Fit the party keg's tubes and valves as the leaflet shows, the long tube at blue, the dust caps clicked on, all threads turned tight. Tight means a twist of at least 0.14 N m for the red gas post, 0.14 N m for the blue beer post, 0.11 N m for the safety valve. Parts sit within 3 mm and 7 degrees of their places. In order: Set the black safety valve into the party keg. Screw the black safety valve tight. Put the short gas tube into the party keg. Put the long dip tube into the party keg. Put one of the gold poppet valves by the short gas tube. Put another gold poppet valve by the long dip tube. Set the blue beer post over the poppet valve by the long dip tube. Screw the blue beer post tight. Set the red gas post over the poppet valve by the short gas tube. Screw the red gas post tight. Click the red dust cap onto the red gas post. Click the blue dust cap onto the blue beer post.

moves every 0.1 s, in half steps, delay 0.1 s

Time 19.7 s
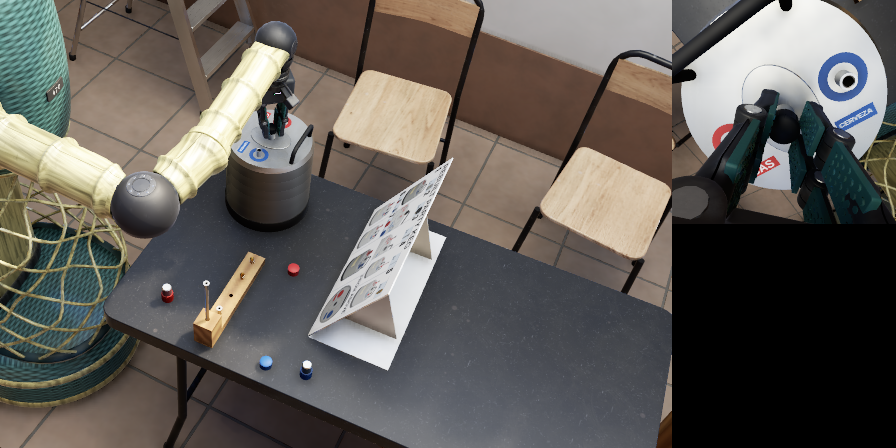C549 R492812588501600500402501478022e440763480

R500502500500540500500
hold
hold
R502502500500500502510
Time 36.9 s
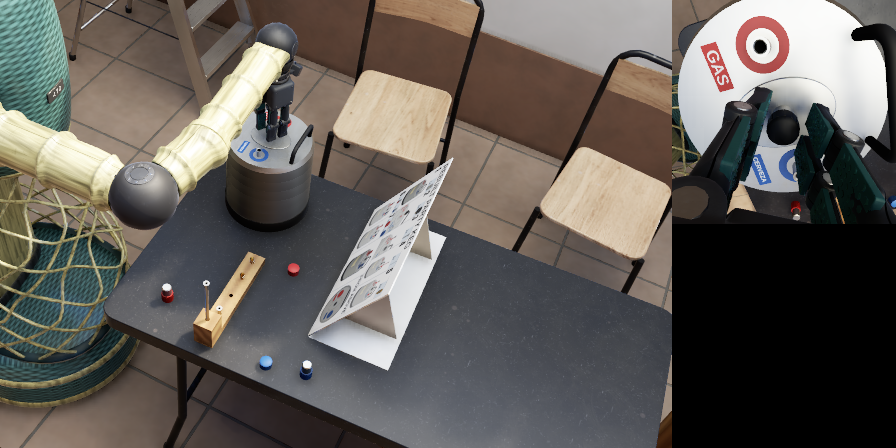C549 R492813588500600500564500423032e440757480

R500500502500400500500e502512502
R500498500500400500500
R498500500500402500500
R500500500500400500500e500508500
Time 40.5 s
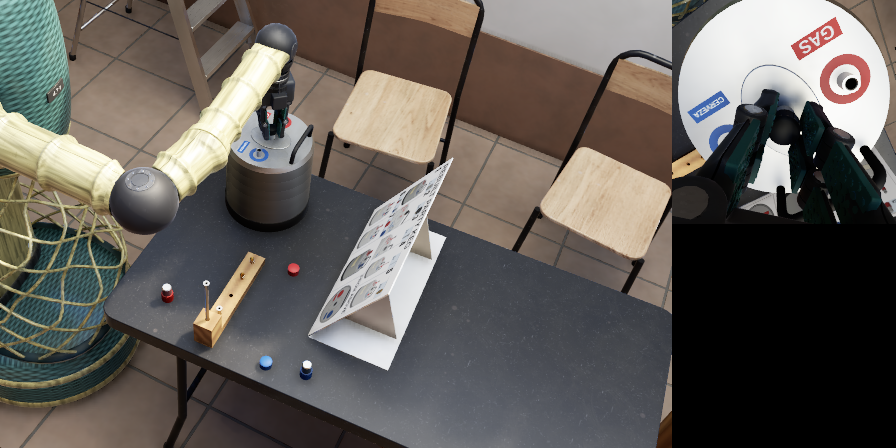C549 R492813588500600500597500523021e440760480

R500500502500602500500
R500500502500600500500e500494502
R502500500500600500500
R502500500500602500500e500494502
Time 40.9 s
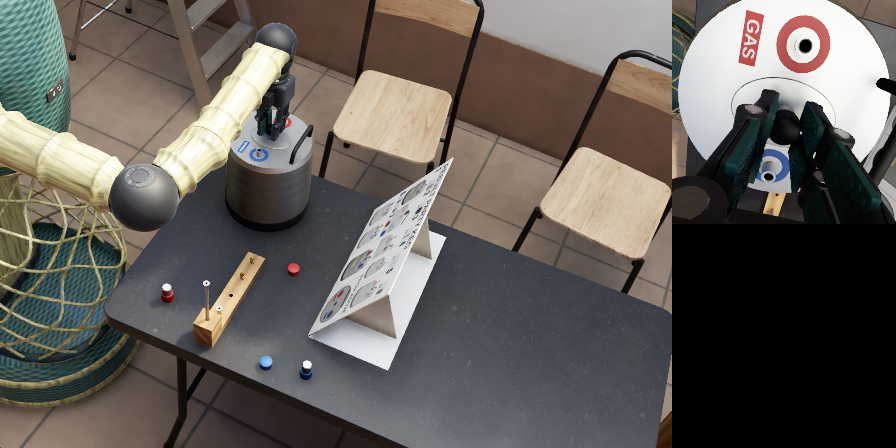C549 R492813588500600500585500448021e440758480

R502500500500600500500
R502500500500598500500e500498500
R502500500500600500500
R502500500500602500500
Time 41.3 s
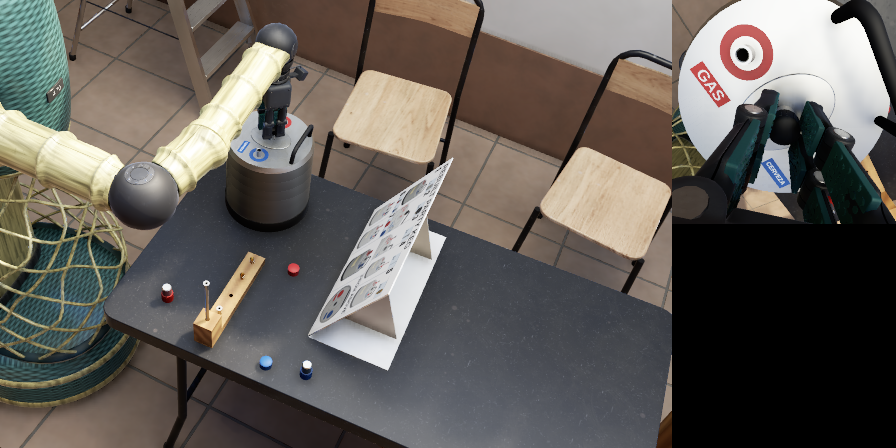C549 R492813588500600500525500403021e440757480

R502500500500600500500e500494502
R502500500500600500500
R502500500500600500500
R502500500498600500500e500494502
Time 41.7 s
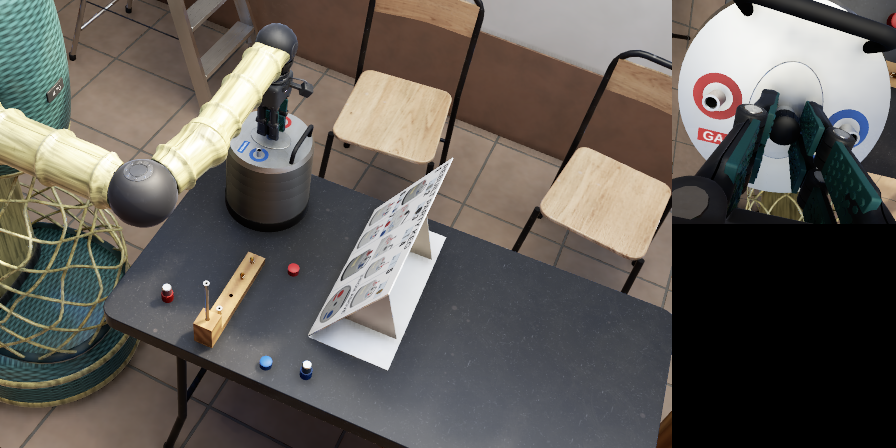C549 R492813588500600500450500413021e440755480

R502500500498598500500
R502500500500588500500
R502500500500572500500
R502500500498542500500e500498500
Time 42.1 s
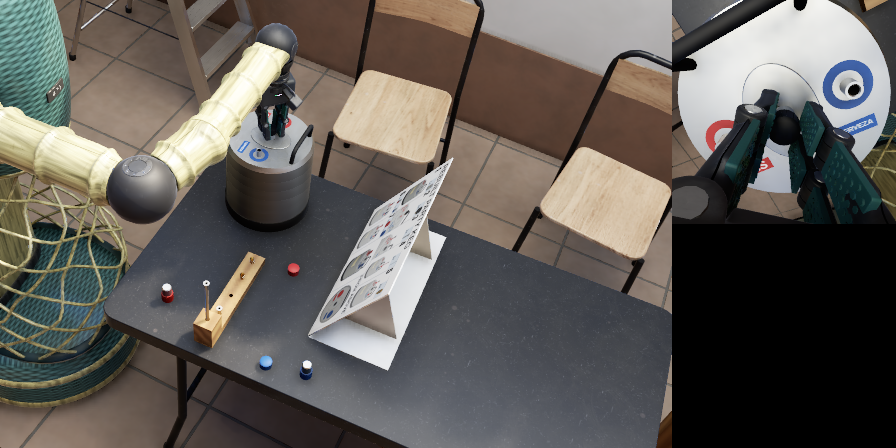C549 R492813588500600501406500466021e440753480

hold
hold
R500500500500500500500
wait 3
R500500500500500500513
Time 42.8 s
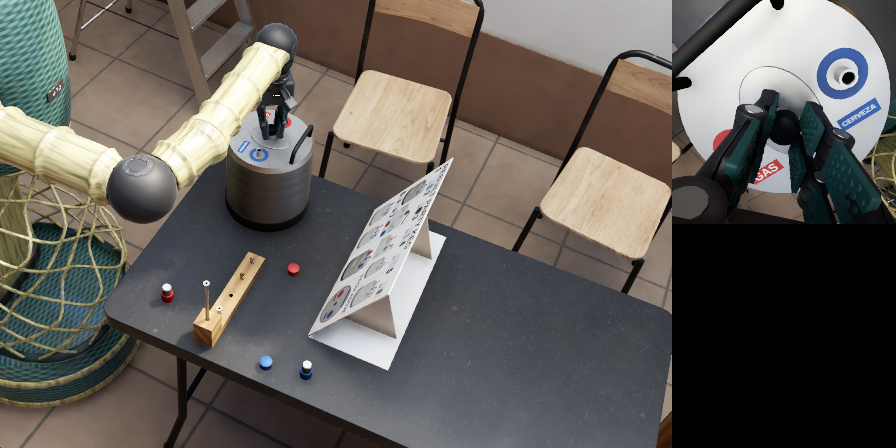C549 R492813588500600500403500477021e440753480

hold
hold
hold
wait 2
R500466500
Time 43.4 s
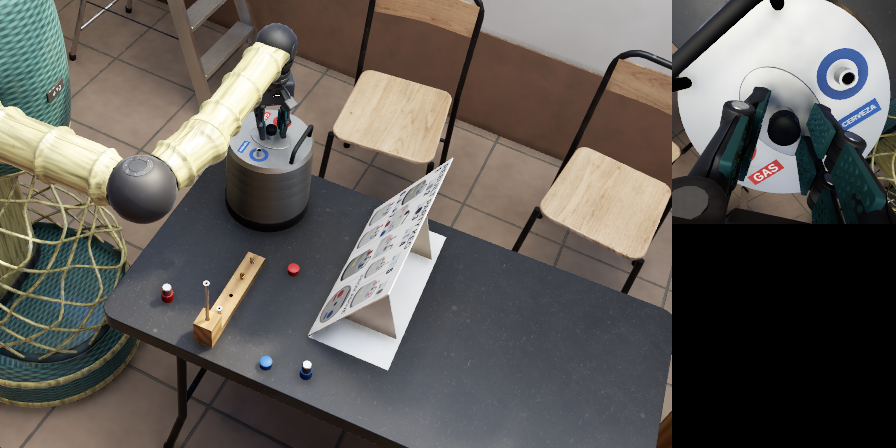C549 R492813588500600500403500477035e440753480

R497434495498500498500
R487418478495494497500
R474424459491488498492e476456473
R465450434485480497500e466464456
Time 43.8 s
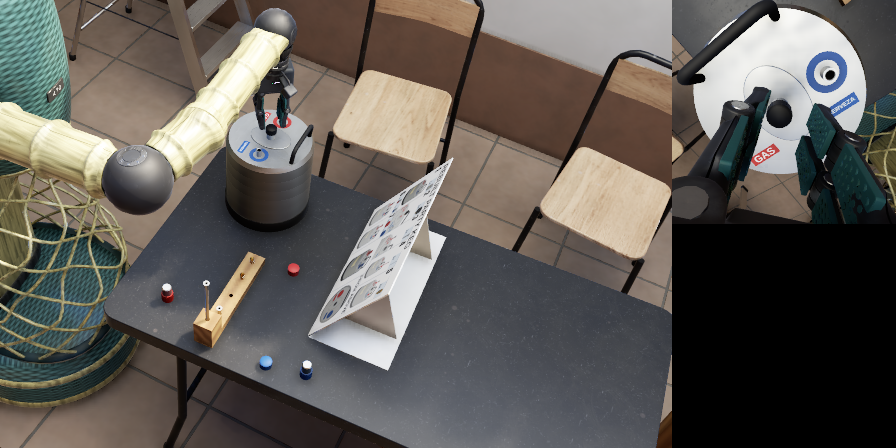C549 R491801586501600498403501475035e438745479

R457482415481474496500e457472444
R453508410480472494500e454486439
R456524411480470492500e451494437
R458534413479470490500e449500437
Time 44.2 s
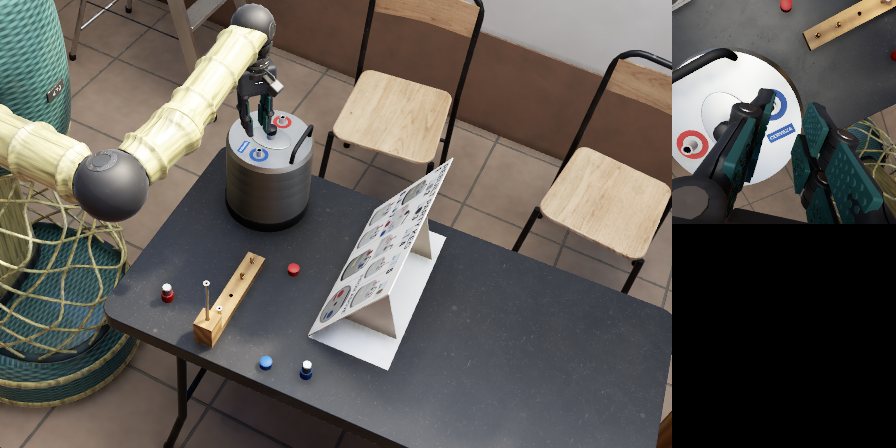C549 R482796569507599487409501458027e429739467

R459542415479470490500e447506436
R461546418481470488500e446508440
R464550420481472488500e443512439
R464552420483472487500e437518436
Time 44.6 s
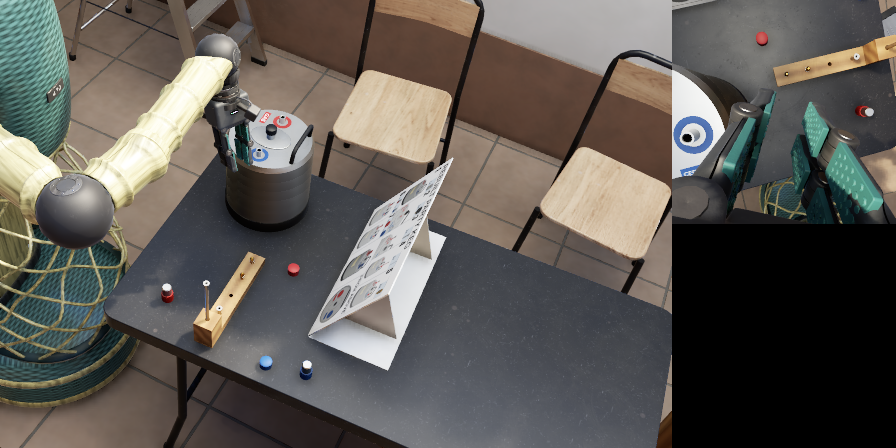C549 R474805550520595476421501438027e417740453

R467554423484470485500e433524439
R469556425484470483500e429528440
R471560424486470483500e421532440
R476562428488472482500e414538437
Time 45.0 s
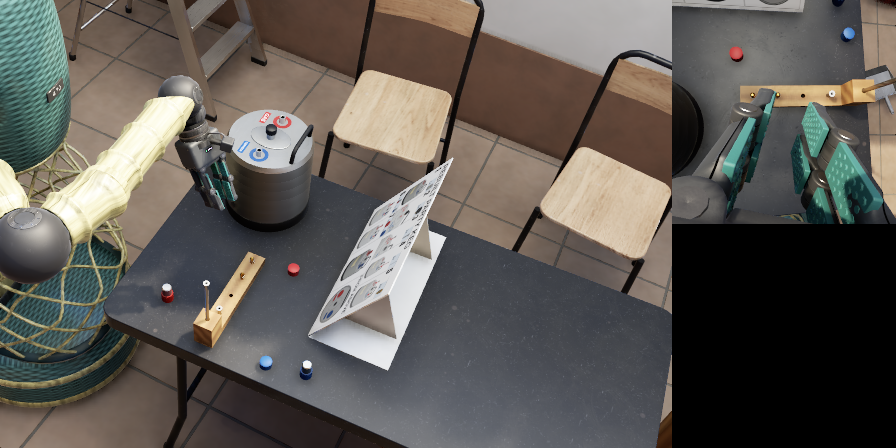C549 R466817532537588470437500422027e402746439

R478564427488472482500e409546440
R480570429490474484500
R486574429493478485500
R496578433495484489500
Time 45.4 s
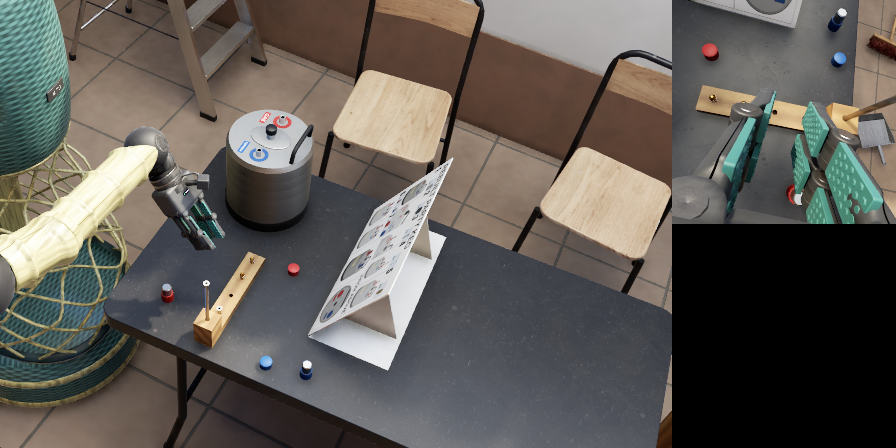C549 R462832516555579473456500410027e382755426

R505578438499492494500
R514570452500498498500
R521556467
R515530484
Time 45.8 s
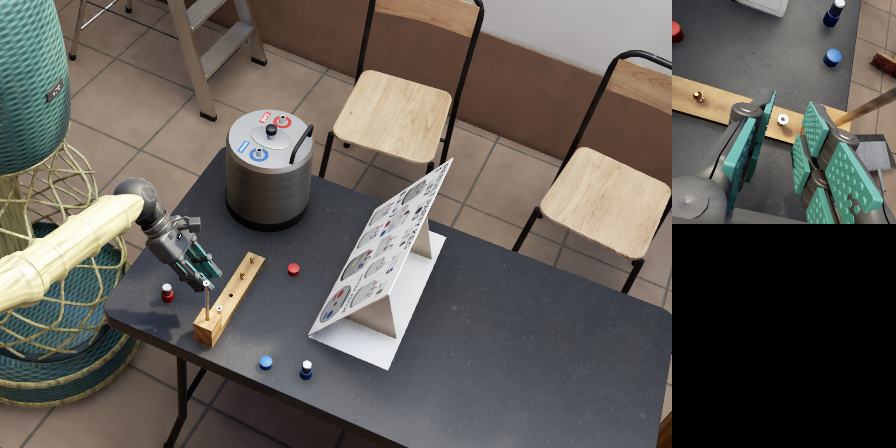C549 R462848503561576476463500407027e369764420

hold
R500498502
hold
hold
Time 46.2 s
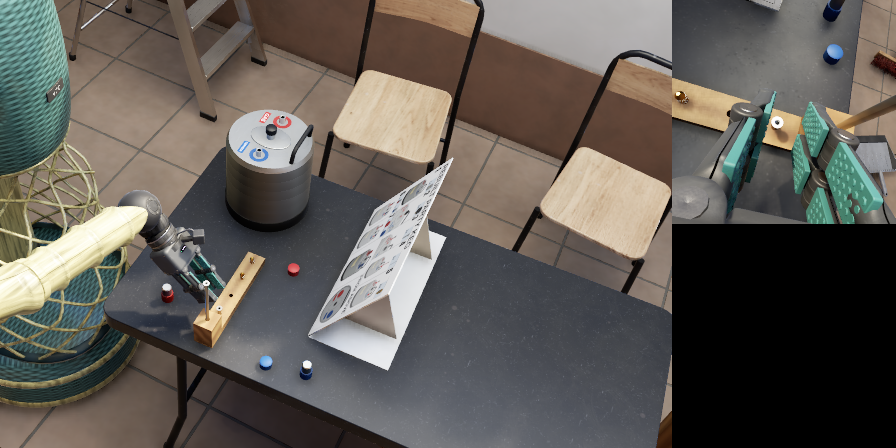C549 R464852500561576475463500407027e369765420

hold
hold
R502498502
hold
hold
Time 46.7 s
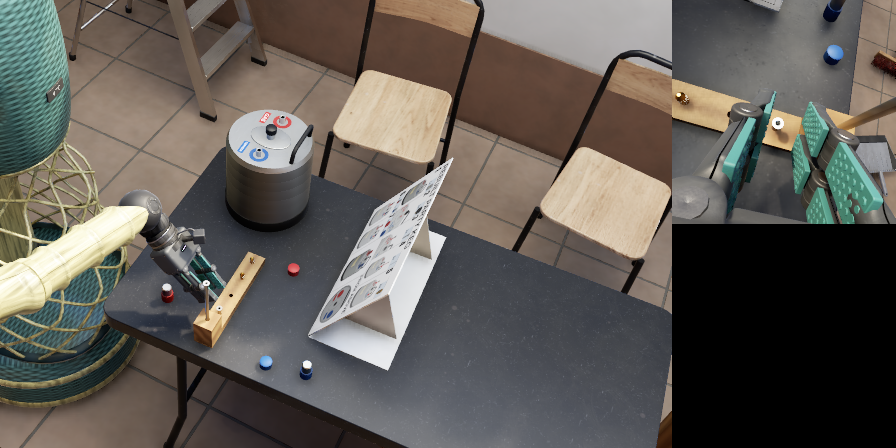C549 R464852501561576475462500407027e369765420

hold
R515518495
R530538487
R536544486
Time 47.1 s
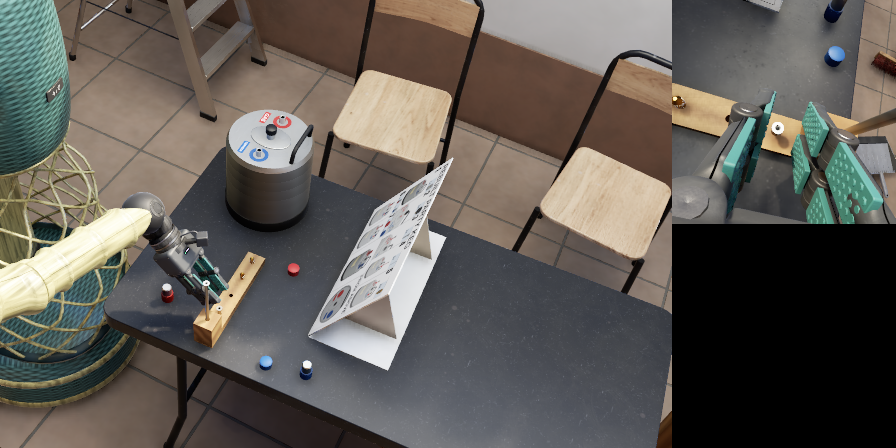C549 R467855500561576475462500407027e370766420

R528536488e511520504
R515520495
hold
hold
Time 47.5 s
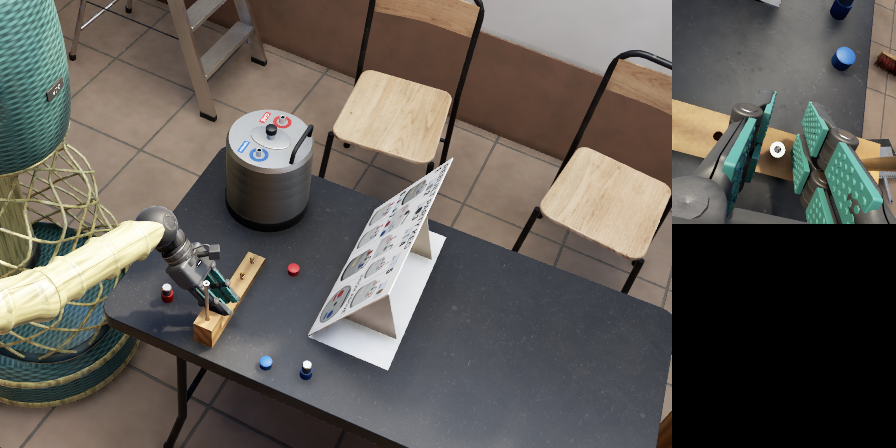C549 R472861498560576475462500407026e374770422

R500500498500498500474
hold
hold
hold
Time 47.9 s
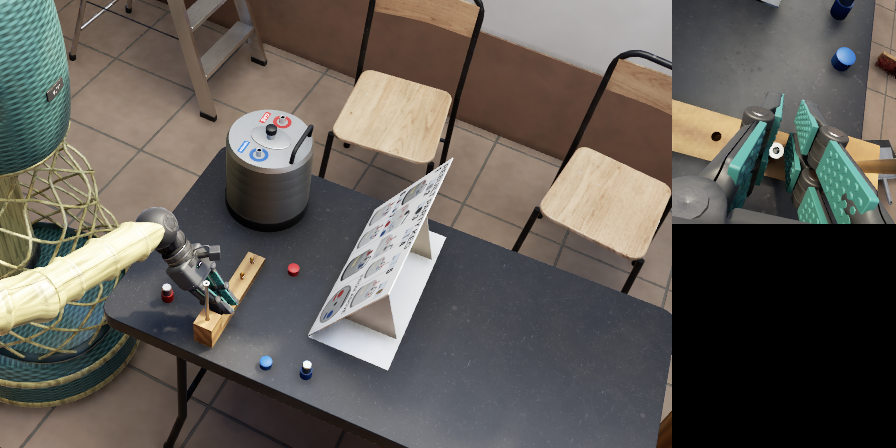C549 R472861497560576476463500407012e374770422

R498500502
hold
hold
hold
R500470502
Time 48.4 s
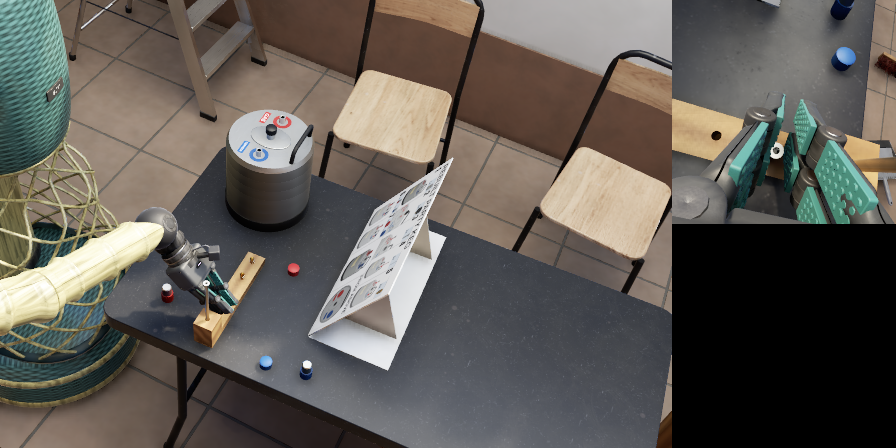C549 R472861497561576476463500407012e373770422

R501438506
R505418523500498500500
R510414545500496500500
R514418562500492500500
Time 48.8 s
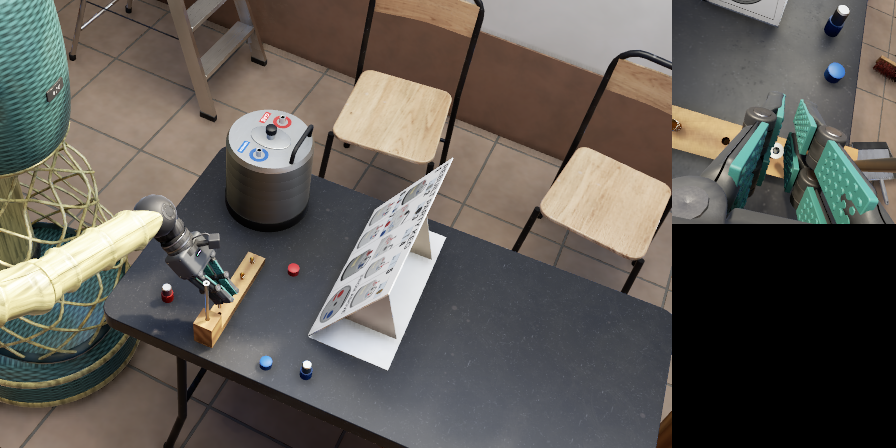C549 R472850500561576477464500407012e373764421

R512422573500488500500
R510424582500486500500e546460523
R506430585498484500500e549464526
R505434589498482500500
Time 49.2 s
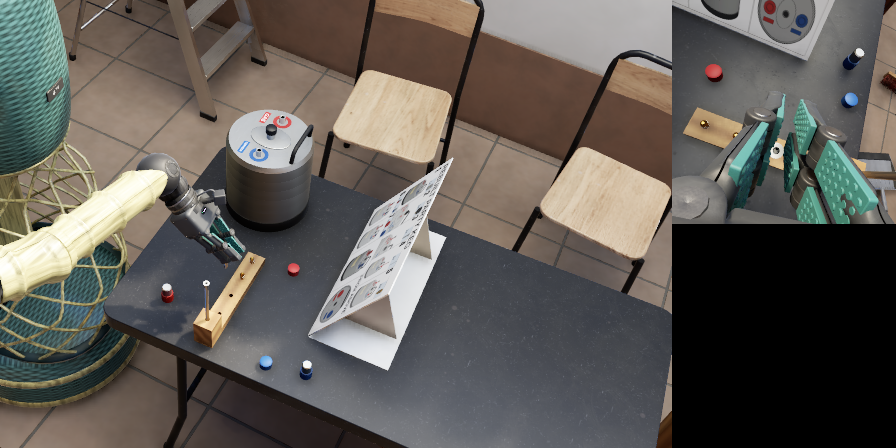C549 R475832515563575482472500404012e382754426

R505436589500482500500
R502440592500484502500
R500442592500484500500
R500446594500484500500
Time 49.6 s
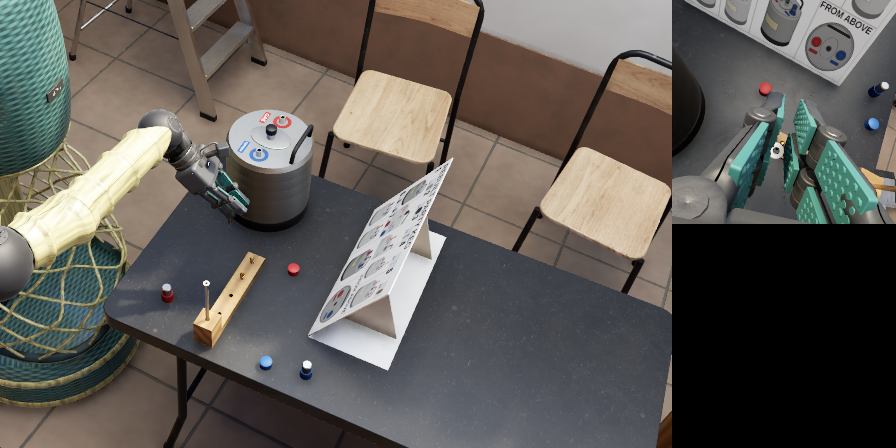C549 R475818535564576489484499401012e394745434

R501450596502482500500e556470549
R501452598502482500500e557474553
R502456600500482500500
R504460602500484500500
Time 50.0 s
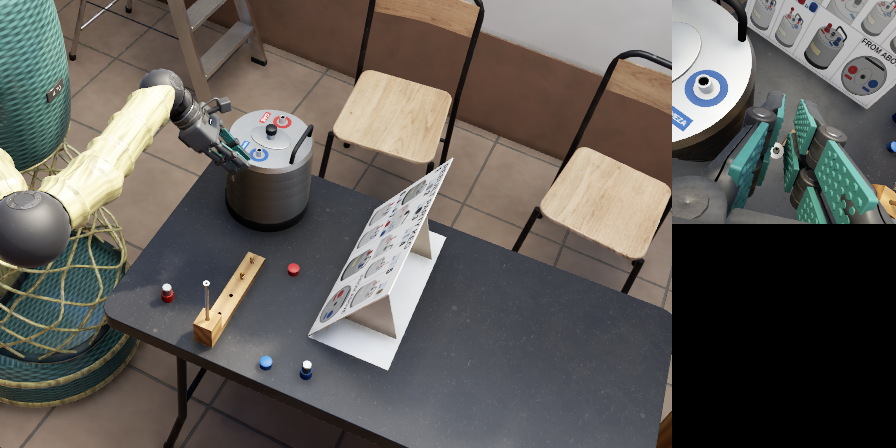C549 R475806556565576498497500400012e407737445

R506464603502484500500
R511472604500484500500
R517478605500486500500e562484576
R529488604e568498583
